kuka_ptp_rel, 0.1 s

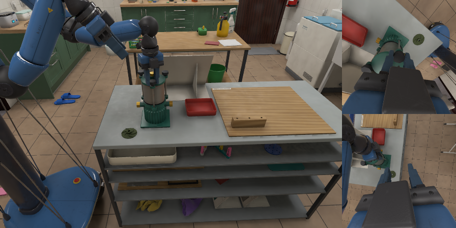R joints -18 23 123 0 -110 0, 569 -61 450, 54 17 -82, 30 -95 0, 49. L joints -12 39 62 0 -101 -53, 644 94 260, 0 0 -100, -91 -42 0, 30. Torso joints 831. Base. Camera 729 -718 682, -1 80 -59, 100 0 -1

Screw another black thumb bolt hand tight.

L: PTP_REL {A1 -0.05, A2 -0.11, A3 0.20, A4 -0.11, A5 0.06, A6 -11.79}
L: GRIP(0.8)
